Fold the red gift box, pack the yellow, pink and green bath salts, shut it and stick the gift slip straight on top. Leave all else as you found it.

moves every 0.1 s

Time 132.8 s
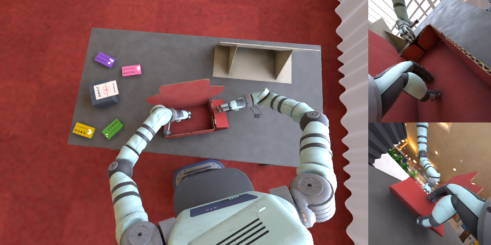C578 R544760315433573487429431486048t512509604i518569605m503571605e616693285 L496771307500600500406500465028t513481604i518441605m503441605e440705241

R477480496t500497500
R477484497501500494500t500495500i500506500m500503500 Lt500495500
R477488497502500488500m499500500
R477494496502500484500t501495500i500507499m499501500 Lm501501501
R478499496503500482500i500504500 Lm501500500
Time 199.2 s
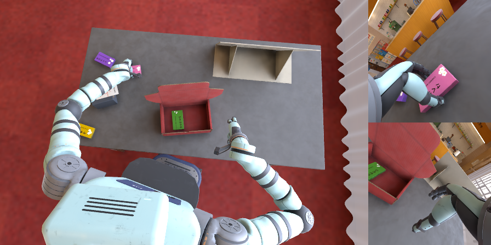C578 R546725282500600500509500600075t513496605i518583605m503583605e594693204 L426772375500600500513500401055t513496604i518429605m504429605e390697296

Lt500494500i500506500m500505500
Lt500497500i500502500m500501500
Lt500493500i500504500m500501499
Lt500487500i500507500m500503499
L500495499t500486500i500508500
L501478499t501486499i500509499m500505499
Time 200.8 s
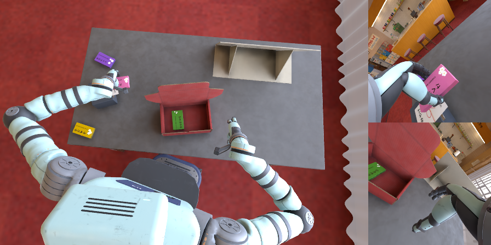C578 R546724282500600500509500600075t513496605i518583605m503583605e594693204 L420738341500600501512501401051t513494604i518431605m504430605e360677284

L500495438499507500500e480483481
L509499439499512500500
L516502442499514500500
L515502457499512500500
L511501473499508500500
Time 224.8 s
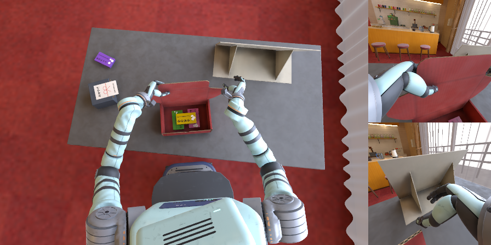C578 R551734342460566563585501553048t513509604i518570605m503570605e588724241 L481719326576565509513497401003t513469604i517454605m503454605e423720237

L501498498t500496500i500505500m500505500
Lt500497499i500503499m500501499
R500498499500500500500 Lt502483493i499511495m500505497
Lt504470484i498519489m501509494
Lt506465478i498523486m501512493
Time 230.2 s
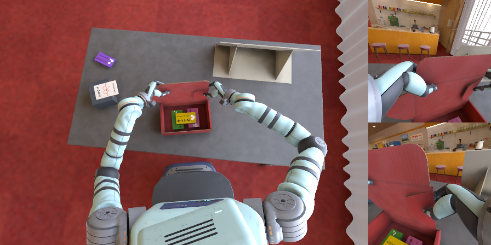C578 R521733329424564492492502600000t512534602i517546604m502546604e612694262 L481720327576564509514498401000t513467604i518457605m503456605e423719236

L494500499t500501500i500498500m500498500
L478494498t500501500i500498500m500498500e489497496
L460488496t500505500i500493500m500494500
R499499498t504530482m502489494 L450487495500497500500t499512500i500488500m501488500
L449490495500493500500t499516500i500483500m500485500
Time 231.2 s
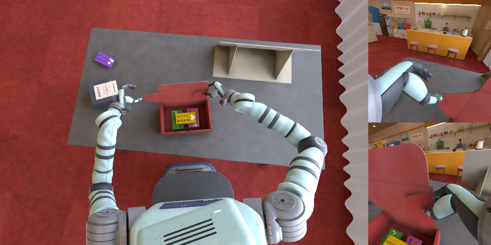C578 R521733329424564492492502600000t512534603i518546604m503547604e612694262 L446722324563565542557498418047t513490604i518431605m503430605e419724220

L484520502500467501500
L493519509500470501500e540511503
Rt503524488i503483492m501491495 L502517515500474501500e527503513
Rt504527485i502481490m501490494 L510512516500480501500e521500517
Rt504530482i502479488m501489493 L515507511500486501500e516498515
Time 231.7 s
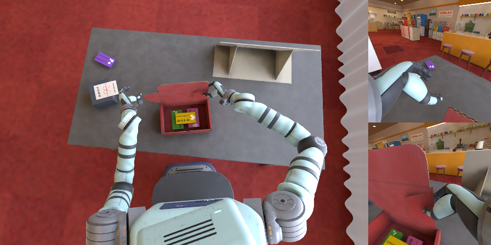C578 R521733329424564492492502600000t511534603i516546604m504546604e612694262 L442732331534566567590498456048t513491604i518431605m503430605e437729222

R500501498500502500500 L514503500500492501500e507499506
R500502498500505500500t503531482m500488494 L512499490500495500500e500501498
R499502497500507500500 L509499481500493500500e502503492
R498503497500507500500 L509499476500489500500e509504489
R498503499500507500500 L513498474500488500500t500504500e511504489
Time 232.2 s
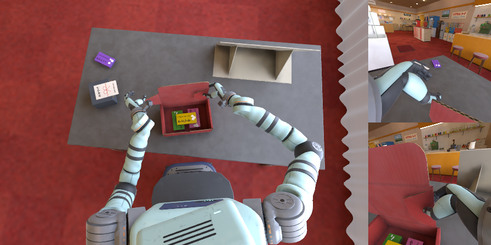C578 R521733329423564499501502600000t512534603i517545604m507547604e611699258 L447733325522566572596499472044t512487604i518431605m503430605e440730220

R498503499500507500500 L517498475500489501500t501506501e511504491
R498503499500505500500t504530482i498479489m497487493 L521499479500492501500t501507501e515503492
R499503499500503500500 L522499484t502507500e517502492
L523499489500502500500t502505500e512501494
Rm497486492 L523499494500507500500e502501497
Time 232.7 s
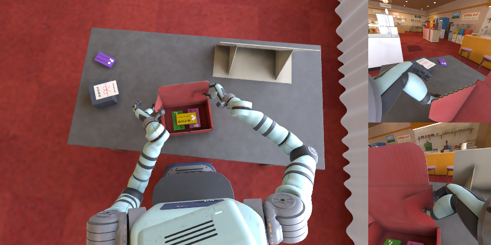C578 R522733329423564505509502600000t512534602i519545604m508547604e609704255 L458733315515566574598499481050t513492605i518431605m503430605e446732215

L519499500500515500500e486499501
L515499506499522499500e475498503
L512499511499526499500t500503500e467494507
R499504500500499499500 L510499513500528499500t500503500e459490511
R499504500499497499500 L509499513500529499500e452484515
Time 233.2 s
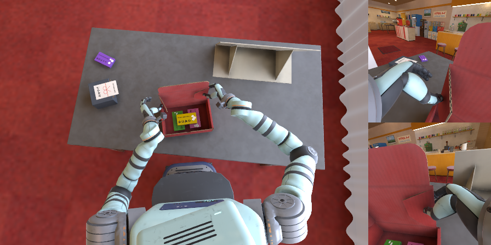C578 R521733329423564505508502600000t511534602i518545604m501547605e609704255 L467733318543566562583499444048t513491605i518431605m503430605e431729217

R499504500499495500500 L508499513500529499500e450478520
R498504500499493500500 L508499512500528499500e453473522
R499504500499492499500 L508499511500528499500t501499500i500502500m500502500
R499504499500490499500 L507498509500528498500t501495500i500503500m500501500
R498504499500489500500 L506498508500527498500t502484498i500510499m500505499
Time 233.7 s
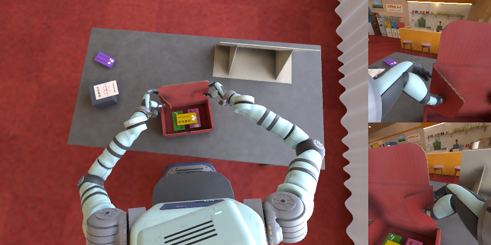C578 R521733329423564494494502600000t512534603i518545605m501547604e612695261 L472733323570565530541498409048t511492605i518432605m503431605e407714230

R498504499499490500500 L506498506500524499500t503471494i500517497m500509498
R499503499499493499500 L505498503500521499500t504468492i500518496m500510498
R499503499500496499500 L504498501500515499500t503482496i500509499m500505500
Re498494505 L504498499500509500500t502490498i499509499m500508500
R499503497500500499500 L505498498t501493499i499512497m500507500
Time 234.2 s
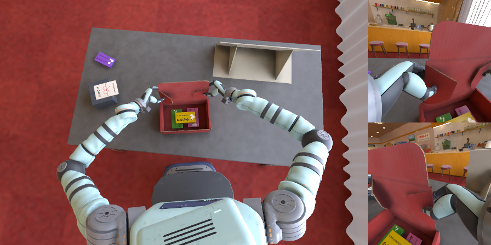C578 R521733329424564486483502599000t513533603i518545605m501545603e613686267 L475733324576564506509498400013t512468601i518445604m504441604e398698241

R499503497499502499500 L505498499t502491498i499515496m500508499
R498503497499503499500 L504499500t502488496i500514495m500507499
R499503498500504500500 L504499501t503486495i500513496m500506499
R499503498500504500500t501531482m503487492 L503499501t502485494i500512496m500506499
R499503498499504500500 L503499501t503484493i500513495m500505499
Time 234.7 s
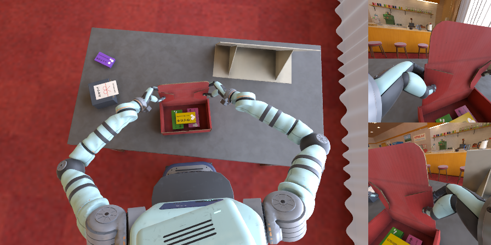C578 R521733329424564490489502599000t513533603i518545604m502545604e613690264 L476733325576564505509498400002t512466602i517453603m503451603e398697242

Lt503482491i500515494m500506498
R498503499500501499500 L503499500t503480490i500516493
Rm500488492 Lt504479490m501506498
Lt504477489i500518492m501507498
Lt504476487m501508497
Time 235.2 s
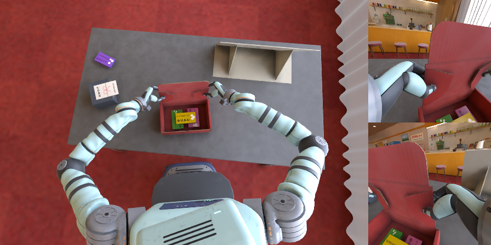C578 R521733329424564492492502600000t512533603i518545604m501545603e613692263 L476733325576564505509498400000t512466602i518454604m504452603e398697242

R499503498m503486492 Lt504475487i498519491
Lt504474486i498520490m500509496
Lt504473485i498520489
Rt501525488i498484492m500490494 Lt503478489i499516492m500507497
Rt499509497i499494498m499496498 Lt501492497i500505498m500502499
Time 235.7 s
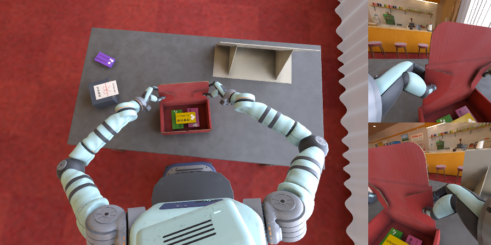C578 R522733329424564492492502600000t513533603i518545604m504545604e613692262 L475733325576564505509498400000t512466602i518454604m504453604e398697242

Rt500499500i500501500m499500500 Lt500501500i500499500m500499500
Rm500501500 Lt500501500i500498500m500498500
Rt500499500i500502500m500502500 Lt500501500i500498500m500498500
Rt500499500i500502500m500503500 Lt501501500i500498500m500497500
Rt500495500i500506500m500506500 Lt501506500i500494500m500494500
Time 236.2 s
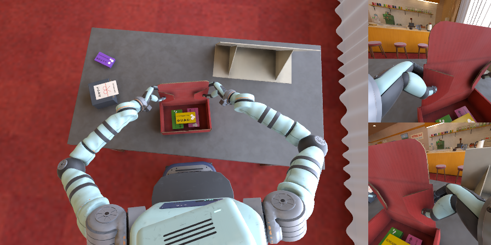C578 R521734329424565492492503600006t512530604i518548605m503548604e612693262 L476733325576564505509498400007t511470603i518451604m504450604e398697242

Rt500488500i500513500m500514500 Lt502514501i500486501m500486501
Rt501480499i500521499m500519500 Lt502522501i500479500m500483501
Rt501478499i499518500m500515501 Lt502523500
Rt501481499i499510500 Lt502519499i500492500m499493500
Rt501487499i499502501 Lt502512499i500499500
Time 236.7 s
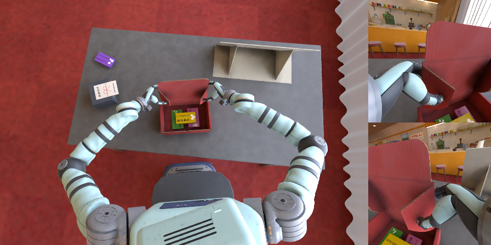C578 R521734329424565492492503600050t513506603i518570605m503568605e612693262 L476733325576564505509498400052t513495604i518430605m504432605e398698242

R503499499 L497499499
R521499499t501498500i500499500 L480498496t501501500
R538498499t500500501i500506500m500507500 L463495495500500501500t500501500i500503500m500502500
R539498498498500499500t499498502i500512500m500512500 L463485499500500503500t499498501i500505500m500505500
R531499497496500498500m500511500 L472472506500501507500t498497501i500505500
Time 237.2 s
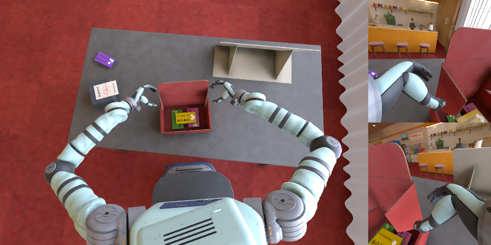C578 R534734329424565491492504600062t513500604i517574606m503574605e620684261 L464730324575566505509498400055t514501603i518433605m503433605e391689239

R520500497494499496500 L485457514500501511500i500505500m500505500
R511501497493499495500e501479509 L496446520500501514500i500505500m500504500
R508501497492499494500e499483509 L503443521500500516500i500504500m500504500
R507501496492498494500e499489506 L510446520499500518500i500504500m500504500
R506501495492498494500 L524456516499501522500i500504500m500504500
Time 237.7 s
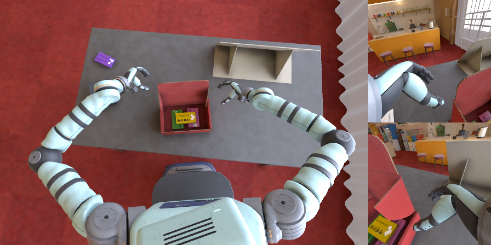C578 R541736327431570481491517598070t512498605i517581606m503580605e622673264 L461705335555584504508499400045t512497604i518440605m503440605e391670252

R507500496492499494500 L537466513499501526500i500504500m500504500
R507500496492499494500 L547475510498500529500i500504500m500504500
R507501496492499494500 L553482508498500530500i500504500m500504500
R507500496492499494500 L551489506499500525500i500504500m500504500
R506500496492499494500 L543494504500500517500i500504500m500504500
